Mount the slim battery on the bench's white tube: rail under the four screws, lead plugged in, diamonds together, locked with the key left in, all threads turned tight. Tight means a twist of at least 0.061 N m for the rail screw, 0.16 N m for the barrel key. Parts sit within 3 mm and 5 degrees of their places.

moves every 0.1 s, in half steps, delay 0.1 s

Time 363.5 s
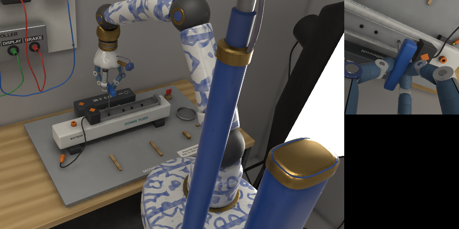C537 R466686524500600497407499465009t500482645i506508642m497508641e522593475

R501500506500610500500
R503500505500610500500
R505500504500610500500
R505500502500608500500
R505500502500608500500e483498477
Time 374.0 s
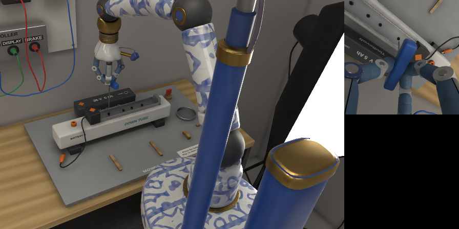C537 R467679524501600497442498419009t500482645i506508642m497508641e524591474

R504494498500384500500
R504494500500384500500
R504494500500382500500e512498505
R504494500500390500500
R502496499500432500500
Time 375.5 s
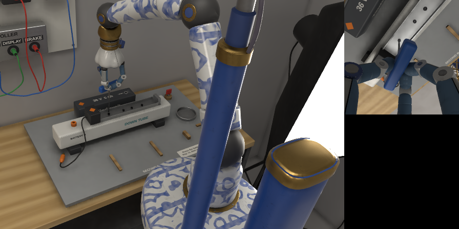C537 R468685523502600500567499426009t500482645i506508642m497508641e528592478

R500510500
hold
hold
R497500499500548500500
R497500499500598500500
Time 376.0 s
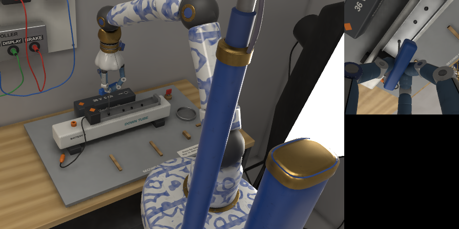C537 R468686523502600500567499426009t500482645i506508642m497508641e528592478

R495500498500616500500
R494500501500618500500
R495500503500618500500
R496500502500618500500
R497500504500618500500
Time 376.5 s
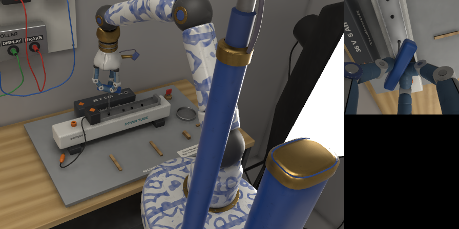C537 R467686524501600498460499408009t500482645i506508642m497508641e522592475

R497500504499616498500
R498500505499616498500
R498500505500616500500
R500500504500618500500e483500482
R502500504500618500500
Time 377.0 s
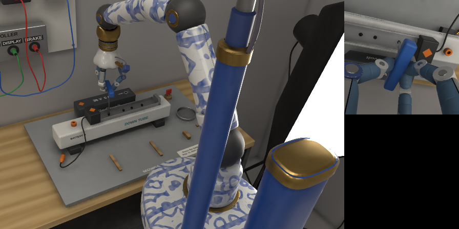C537 R466687525499600497400499496009t500482645i506508642m497508641e518593471

R503500505500618500500
R505500504500616500500
R504500503500616500500
R505500502500618500500
R507500501500618500500
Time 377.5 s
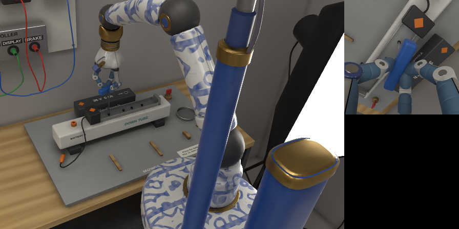C537 R467687526498600499453500588009t500482645i506508642m497508641e514592467

R506500499500618500500
R504500498500616500500
R504500498500616500500
R504500495500618500500e475504475
R503500494500616500500
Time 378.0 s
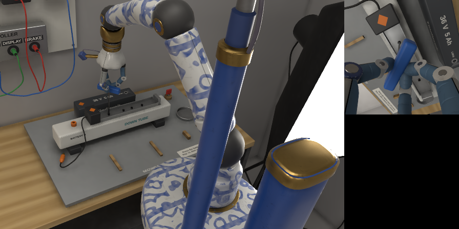C537 R468687526498600501550500587009t500482645i506508642m497508641e511592463

R501500493500616500500
R502500495500610500500
R501498497500568500500
R500496500500522500500
R500492500
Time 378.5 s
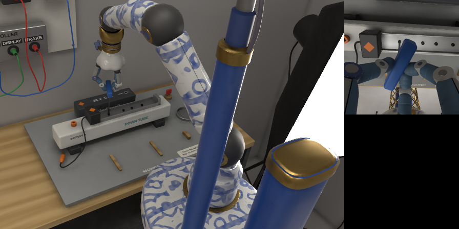C537 R469687524500600502600500508009t500482645i506508642m497508641e506594457

R500488500500492500500
R501488502500450500500
R500494504500406500500
R498494505500386500500
R498494505500382500500
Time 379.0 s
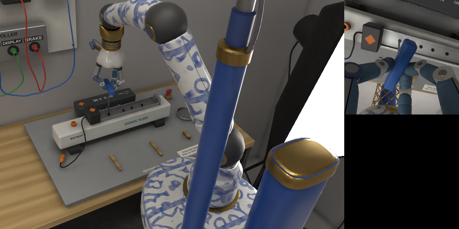C537 R469685525500600502590500543009t500482645i506508642m497508641e508593459

R496494505498384501500
R496494505498384501500
R496494502500384500500
R496494500500384500500
R495494498500384500500
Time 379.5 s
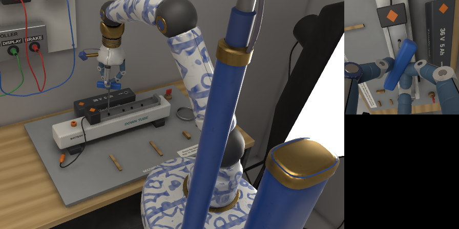C537 R468683526498600500490500599009t500482645i506508642m497508641e515591466

R495494498500382500500
R496494497498382501500
R496494497498382501500
R496494497500384500500
R499494494500384500500e507500505
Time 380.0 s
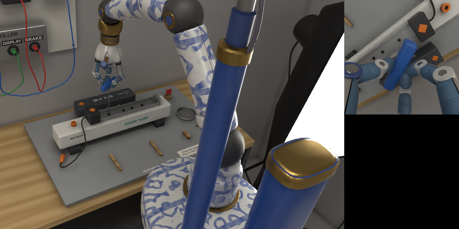C537 R466681525499600497406500534009t500482645i506508642m497508641e519592470

R501494493500382500500
R499494494500382500500
R502494495500384500500
R503494496500384500500
R504492495500382500500
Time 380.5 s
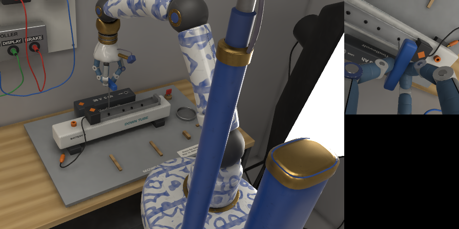C537 R466680524501600498428499430009t500482645i506508642m497508641e522591472

R504494495500382500500
R505494497500384500500
R506494499500382500500
R505494502500382500500
R505494502500392500500
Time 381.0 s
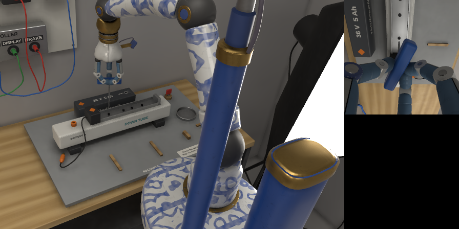C537 R468678523502600500532499405009t500482645i506508642m497508641e527591474

R503496501500434500500
R502498499500476500500
hold
R500500500
R500502500
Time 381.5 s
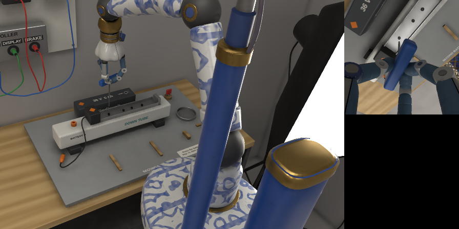C537 R468678523502600501567499426009t500482645i506508642m497508641e528590475

R498512501497504499500
R498524501497508499500
R498530501499508498500
R500528500
R500520500
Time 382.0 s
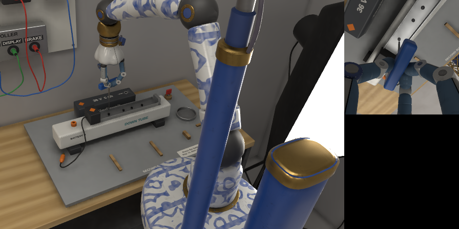C537 R468683524503600499564498423009t500482645i506508642m497508641e526592477

R501512502
R501510502
R500508500
R500504500
hold
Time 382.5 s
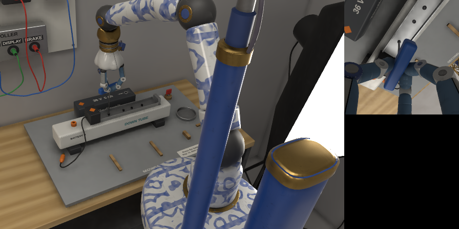C537 R468687524503600500564498423009t500482645i506508642m497508641e526593478

hold
R499502498500548500500
R497502499500598500500
R496502500500618500500e477498483
R496502500500618500500
R494502501500618500500
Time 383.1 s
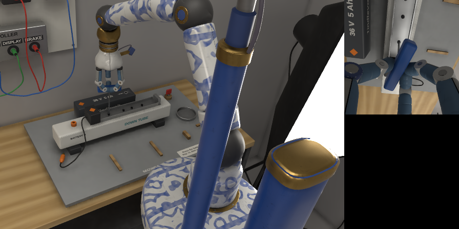C537 R468687524502600498510498401009t500482645i506508642m497508641e523593476

R497502504500620500500
R497502504500620500500
R497502504500618500500
R498502505500618500500
R500502504500618500500
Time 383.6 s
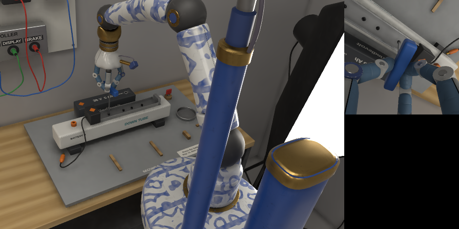C537 R467687524499600497410498457009t500482645i506508642m497508641e519592472

R502502504500618500500
R502502504500620500500
R502502504500620500500
R504502503500618500500
R503502501500618500500
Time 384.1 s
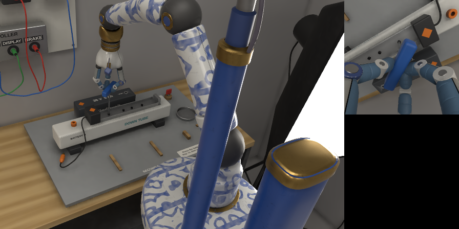C537 R467687526497600499422498562009t500482645i506508642m497508641e515592468

R504502500500618500500e478502478
R504502500500620500500
R504502498500620500500
R504502498500618500500
R503502496500618500500
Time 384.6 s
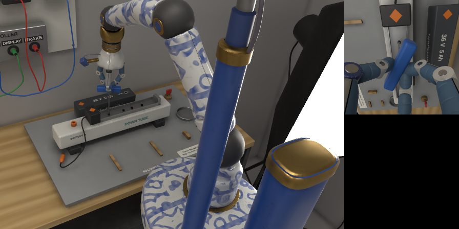C537 R468687526498600502522499597009t500482645i506508642m497508641e510592462

R503502496500618500500
R502502495500618500500
R502502495500618500500
R500502496500610500500
R498498496500568500500
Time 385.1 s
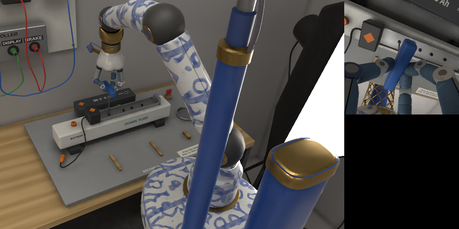C537 R469687525501600502594499533009t500482645i506508642m497508641e506594458

R499496498500524500500
R500492500
R500490500500492500500
R501490502500450500500e508496502
R500492504500404500500
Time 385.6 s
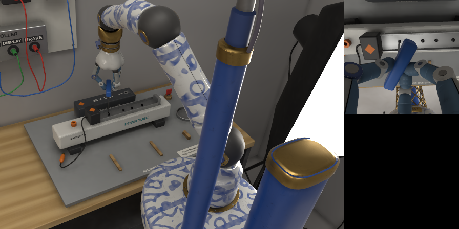C537 R469686524501600502600499505009t500482645i506508642m497508641e504595456

R500494504500386500500
R500494504500384500500
R497494504500382500500
R497494504500382500500
R496494502498384501500
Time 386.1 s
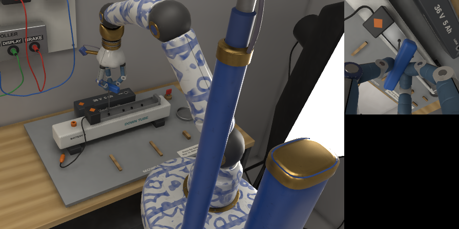C537 R468684525499600502548498588009t500482645i506508642m497508641e510592460

R496494500498384501500
R496494500500382500500
R496494500500382500500
R497494499500384500500
R497494499500384500500
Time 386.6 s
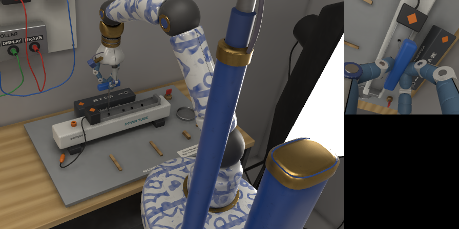C537 R467682526497600499433499574009t500482645i506508642m497508641e516591467

R498492496500382500500
R498494496498382501500e508500510
R498494496498382501500
R500494496500384500500
R502494495500384500500
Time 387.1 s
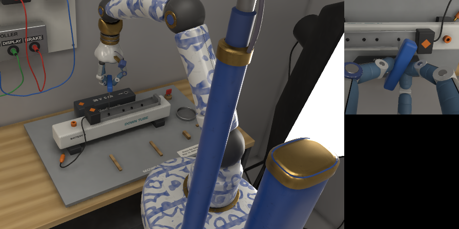C537 R466681525498600497401498483009t500482645i506508642m497508641e519591470

R502494495500384500500
R503494496500382500500
R504494498500382500500
R504494498500384500500
R504494498500384500500
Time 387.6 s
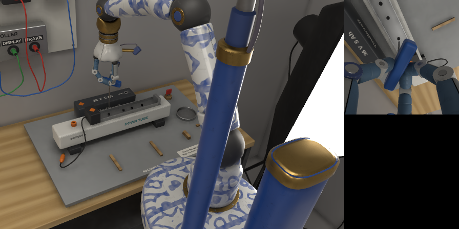C537 R467679524502600497483498401009t500482645i506508642m497508641e523591473

R504494500500382500500
R504494500500390500500
R503496501500432500500
hold
hold
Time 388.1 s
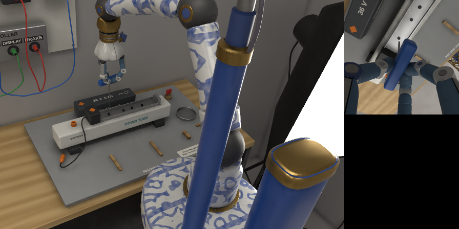C537 R468678524503600500564498423009t500482645i506508642m497508641e526591475

hold
R502512499501494502500
R504524498502490504500
R502528499501494502500
R500526500
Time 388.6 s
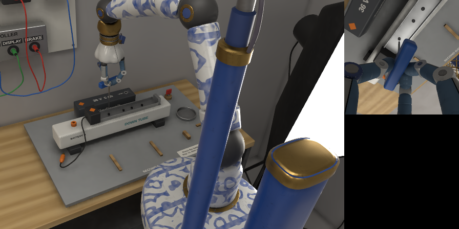C537 R468681524502600501567499425009t500482645i506508642m497508641e527591475

R500520500
R502514499
R502510499
R500510500
hold
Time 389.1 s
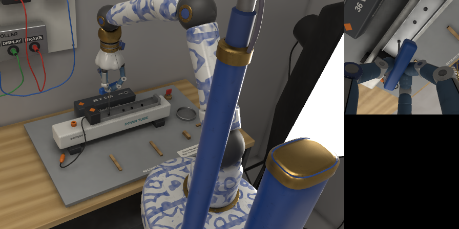C537 R468686524502600501567499426009t500482645i506508642m497508641e526592476

hold
R497500499500544500500
R495500498500590500500e481500486
R495502498500604500500
R496502500500604500500
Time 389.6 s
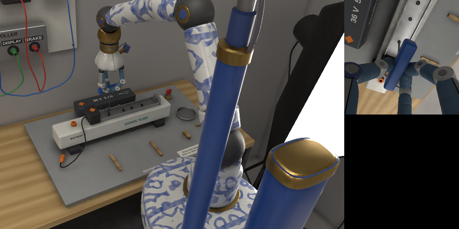C537 R468687523502600500530499405009t500482645i506508642m497508641e523592474

R496500502500606500500
R495500503500606500500
R495502503500606500500
R497502504500606500500
R497500504500606500500
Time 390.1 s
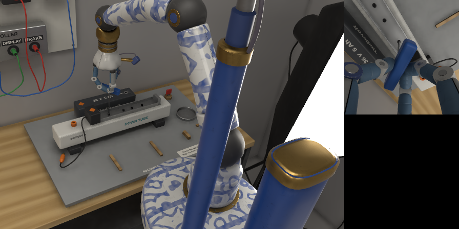C537 R467687524501600498443499418009t500482645i506508642m497508641e519592473

R498502505500604500500
R498502505500606500500
R500500504500606500500
R503502505500606500500e481502483
R503502505500606500500
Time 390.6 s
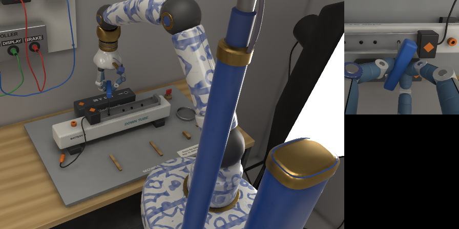C537 R466687525499600498401500515009t500482645i506508642m497508641e515593469

R502502504500606500500
R505502504500604500500
R505502502500604500500
R504502500500606500500
R504502500500606500500
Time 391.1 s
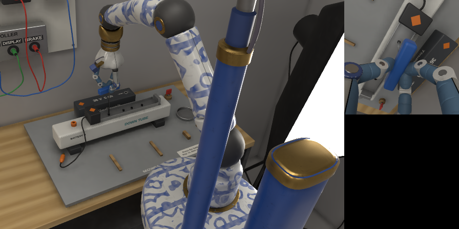C537 R467687526498600499451500587009t500482645i506508642m497508641e512593466

R506502499500606500500
R506502499500606500500
R505502497500598500500
R504502498500560500500
R500502500500520500500
